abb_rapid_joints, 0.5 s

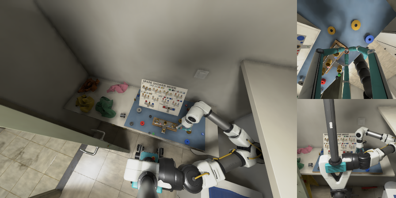R joints 92 69 -77 129 -84 100 61, 351 -238 981, 0 -1 -100, -100 2 0, 15, tips 0 -13 199, 12 7 199, -13 8 199. Torso joints 321. Base. Camera 93 0 1830, 50 8 -86, 15 -99 -1
MoveAbsJ [91.8,69.2,-76.7,128.9,-83.6,99.9,61.1], vmax, fine, tool0;
g_MoveTo 15.1;
Set_thumb [0.0,-13.1,198.8];
Set_index [11.8,7.0,199.0];
Set_middle [-12.9,7.6,199.1];
Set_torso [320.8];
Set_base [0.0,0.0,0.0];

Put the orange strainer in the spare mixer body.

MoveAbsJ [92.7,44.9,-79.7,131.3,-84.0,97.8,87.9], vmax, fine, tool0;
g_MoveTo 0.4;
Set_thumb [0.0,-8.3,197.5];
Set_index [3.1,2.8,196.2];
Set_middle [-4.7,3.9,196.6];
